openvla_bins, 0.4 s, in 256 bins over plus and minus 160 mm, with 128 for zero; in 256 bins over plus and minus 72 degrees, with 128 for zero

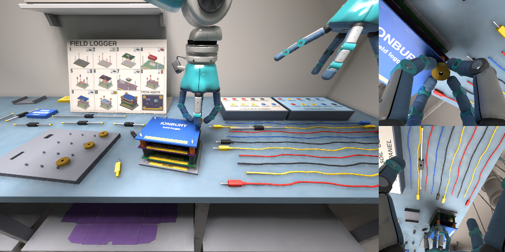R 301 -124 287, -15 83 54, -56 38 -74, 116, tips 0 -65 123, 96 0 109, 0 65 123, -96 0 109. L 22 -20 316, 0 82 57, 14 -57 81, 24, tips 0 18 123, 18 0 124, 0 -19 123, -19 0 124. Base. Head 0 34. Camera 265, 0 -82 -57

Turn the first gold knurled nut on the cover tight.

128 128 128 128 128 128 234 128 128 128 128 128 128 128 128 128 128 128 128 128 128 128 128 118 121 10 128 125 127 124 128 126 128 132 126 132 128 126 128 128 128 128 128
